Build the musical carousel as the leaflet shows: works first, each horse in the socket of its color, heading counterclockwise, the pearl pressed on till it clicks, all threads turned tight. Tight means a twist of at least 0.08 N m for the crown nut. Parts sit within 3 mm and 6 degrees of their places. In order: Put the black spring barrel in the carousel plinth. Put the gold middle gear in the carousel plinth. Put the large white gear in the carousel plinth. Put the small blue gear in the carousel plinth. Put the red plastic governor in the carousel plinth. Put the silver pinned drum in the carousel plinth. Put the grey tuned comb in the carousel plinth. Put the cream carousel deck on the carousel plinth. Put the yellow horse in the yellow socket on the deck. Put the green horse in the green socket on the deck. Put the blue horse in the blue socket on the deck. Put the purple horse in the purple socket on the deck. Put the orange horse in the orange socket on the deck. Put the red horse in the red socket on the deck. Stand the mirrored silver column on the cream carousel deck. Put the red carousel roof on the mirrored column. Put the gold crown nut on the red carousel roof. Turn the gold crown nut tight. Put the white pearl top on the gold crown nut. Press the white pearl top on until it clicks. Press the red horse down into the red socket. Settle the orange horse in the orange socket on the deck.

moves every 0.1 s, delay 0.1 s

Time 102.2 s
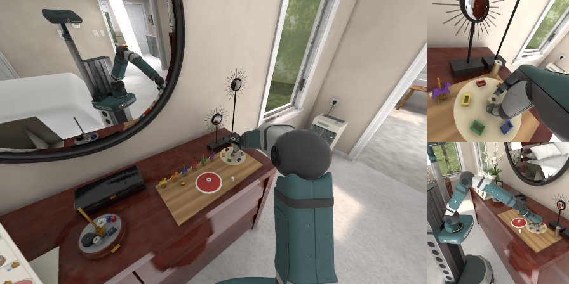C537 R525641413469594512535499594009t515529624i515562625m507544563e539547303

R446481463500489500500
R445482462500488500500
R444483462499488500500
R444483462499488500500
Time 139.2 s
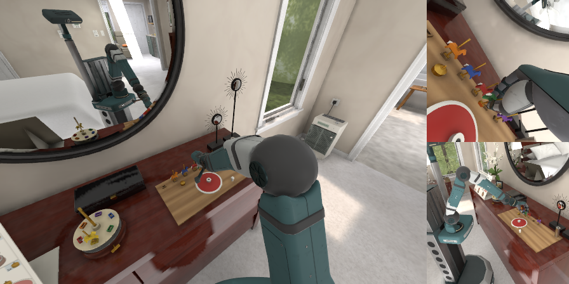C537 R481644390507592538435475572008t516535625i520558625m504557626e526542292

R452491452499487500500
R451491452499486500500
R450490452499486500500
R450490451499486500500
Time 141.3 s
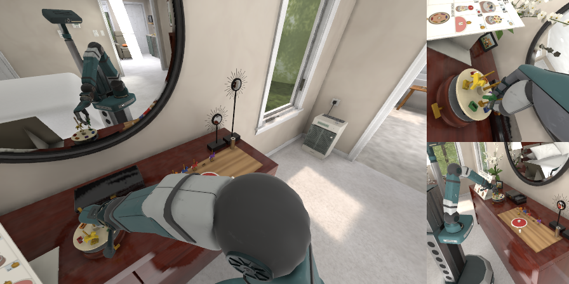C537 R405633316480592532404476510008t516535625i520558625m504557626e511541271

hold
R501500499
hold
R500500500
hold
R500500500500499498500
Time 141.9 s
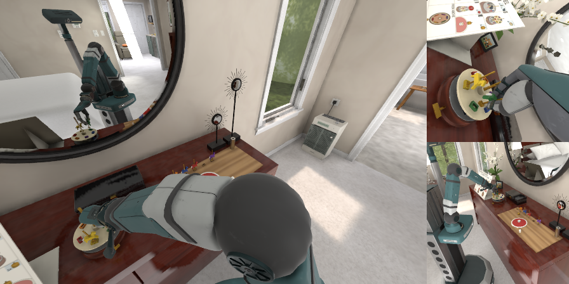C537 R405633316480592532404476510008t516535625i520558625m504557626e511540271

R500499498501498496500
R499499498501497495500
R499499498500497494500
R499500498500498495500
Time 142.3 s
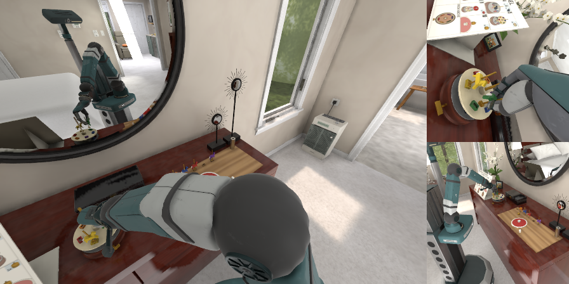C537 R405633316485593533402482507008t516535625i520558625m504557626e511541271

hold
hold
hold
R501503500
R501506500
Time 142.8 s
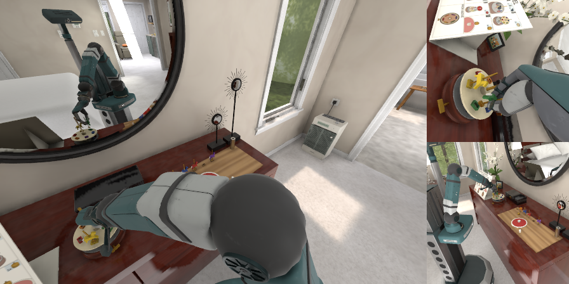C537 R405633315487594532401485506008t516535625i520558625m504557626e510541271

R500507500
R500507500
R500506500
R501505500
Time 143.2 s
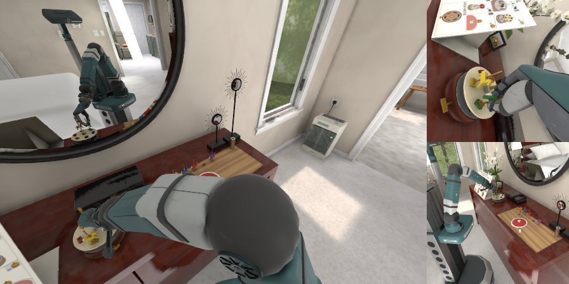C537 R405636315487594532401485506008t516535625i520558625m504557626e509541271

R501503500t498512496i500493497
R500501500
hold
hold
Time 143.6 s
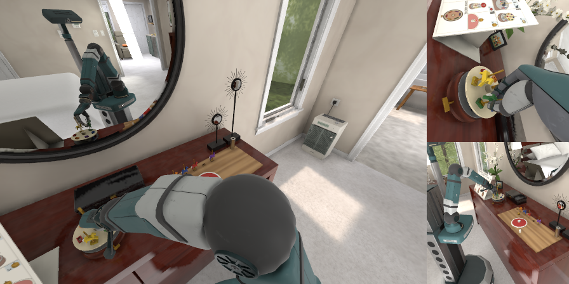C537 R405637315487594532401485506007t515535625i521558625m504557626e508542272

hold
Rt499509498i500496499m500497499
Rt500503499i500499499m500499499
Rt500499500i500501500m500501500
Rt500497500i500503500m500503500
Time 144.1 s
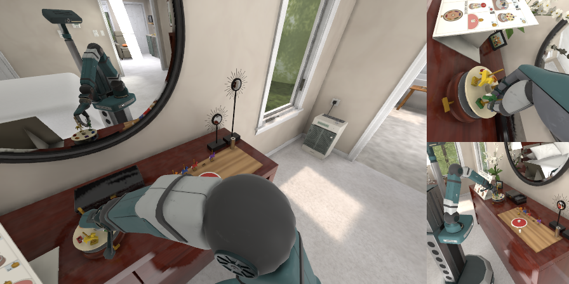C537 R405637315487594532401485506008t515535625i521558625m504557626e508542272

Rt500495500i500505500m500505500
Rt500495499i500507500m500507499
Rt500497499i500504500m500505499
Ri500501501
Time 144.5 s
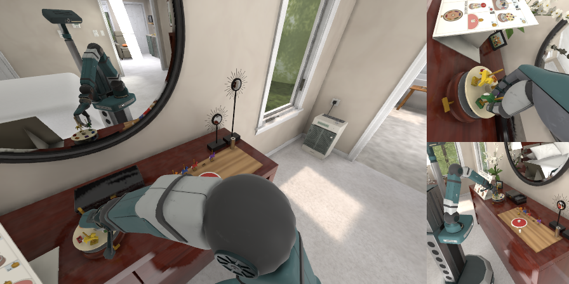C537 R405637315487594532401485506018t515530625i521563625m504562626e508542272

hold
hold
Rm500499500
hold
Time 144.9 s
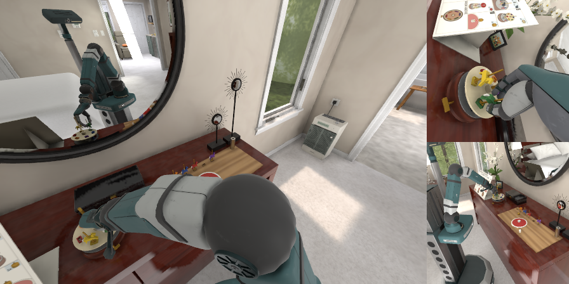C537 R405637315487594532401485506021t515529624i521564626m504565625e508542272

hold
R500492500t500497500i500504500m500503500
R500483500
R501477500
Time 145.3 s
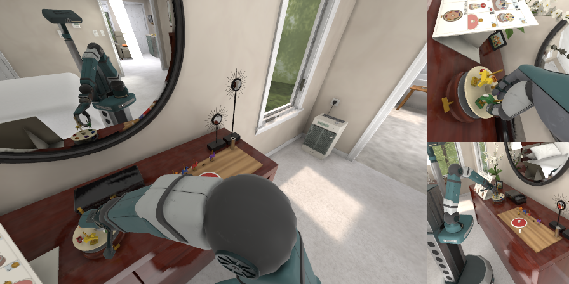C537 R405637315487594532401485506020t515529624i521564626m504564625e509541271

R502476501
R505485508498503499500
R510496518496507499500
R516511532492513498500
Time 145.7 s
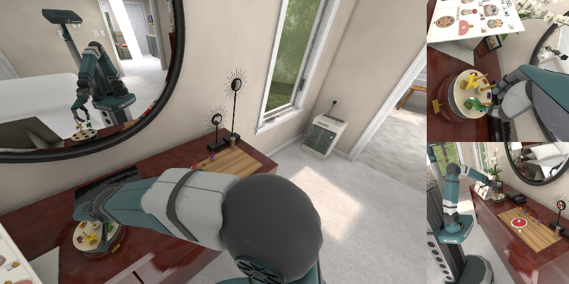C537 R406627317488594532401485508027t515526624i521568626m504567625e513540270

R516522543490517497500
R496526542490515498500
R477526533492510498500
R478523520496505499500
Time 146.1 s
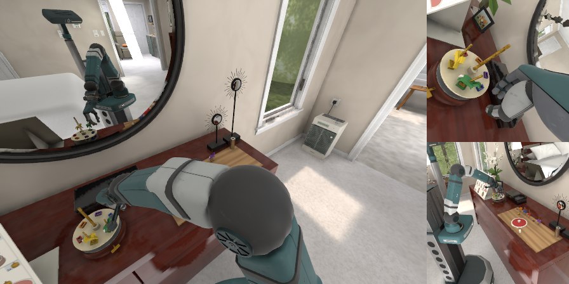C537 R410635331497598520405491530027t515526624i521568626m504567625e507543277

R489518509499502500500
R497509503
R499504501
hold
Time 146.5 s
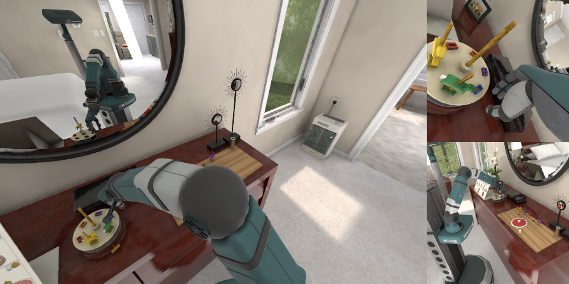C537 R404642337499599516407494535027t515526624i521568626m504567625e499550283

hold
R499500496500499500500
R498502492
R497503489500498500500
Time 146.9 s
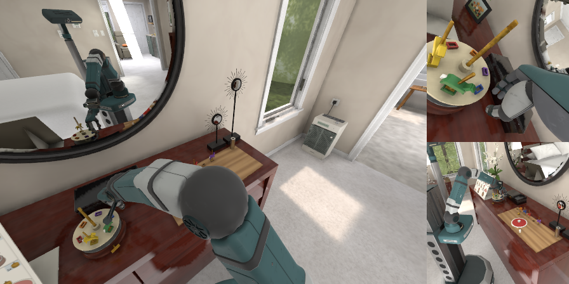C537 R404643336499599516406493534027t515526624i521568626m504567625e499550282

R498503487500498500500
R500502489
R504500492500499500500
R508500494
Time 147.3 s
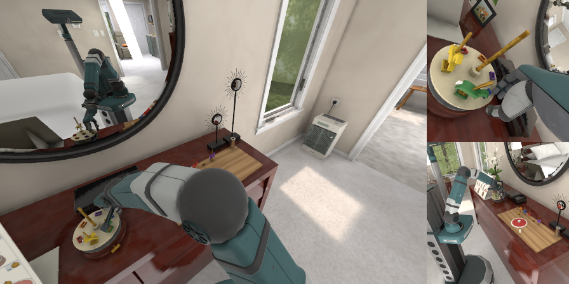C537 R403644332498599516406493532027t515526624i521568626m504567625e499549281

R510500493
R513500490
R514499487500499500500
R513500485
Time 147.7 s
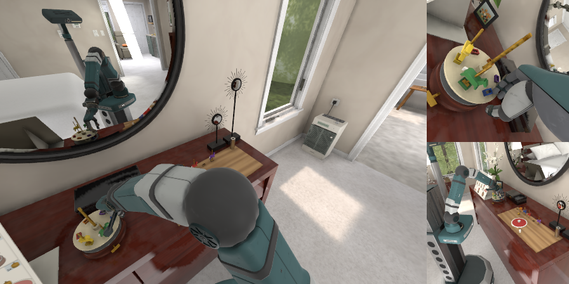C537 R407644328498599516405493532027t515526624i521568626m504567625e503546279

R511500483500498500500
R508500482500497500500
R505500483
R503500487500498500500
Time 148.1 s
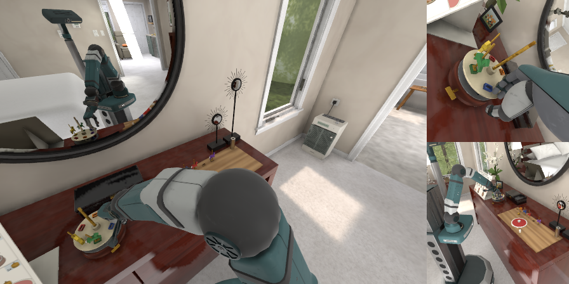C537 R412644321497599516404492529027t515526624i521568626m504567625e507543275

R501500491500498499500
R500500495
hold
R500500499
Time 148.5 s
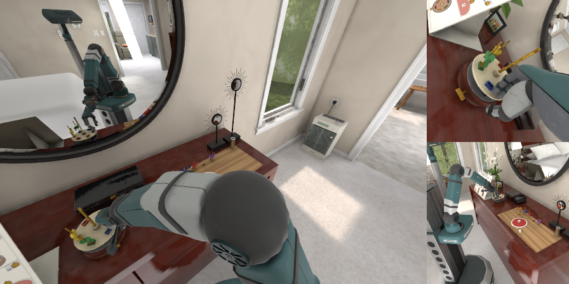C537 R413644317497599516404493526027t515526624i521568626m504567625e508542274

hold
hold
R506497500500501500500
R513494502500502500500
